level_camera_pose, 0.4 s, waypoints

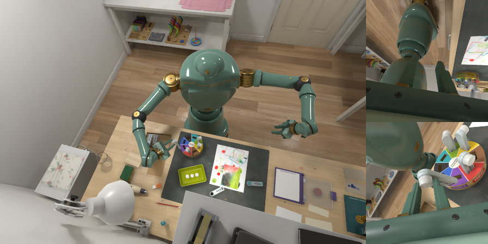R -169 1139 439, 57 47 67, 50 45 -74, 23. L 479 1125 502, -45 82 35, -61 0 -79, 34. Base. Camera 2060, -8 89 46, 100 9 0
R458785360557547567550545426023 L620781375455582535439500421034 B500500500

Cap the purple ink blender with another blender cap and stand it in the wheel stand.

R466789360558543569528569433000
